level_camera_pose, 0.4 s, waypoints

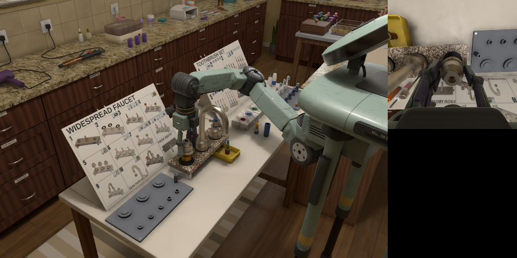R -26 690 968, 0 100 0, -60 0 -80, 52. Base. Camera 1664, 0 54 84, 100 0 0
R493672492500600500440500420052 B500500500

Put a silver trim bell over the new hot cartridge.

R493675492500600500440500420042
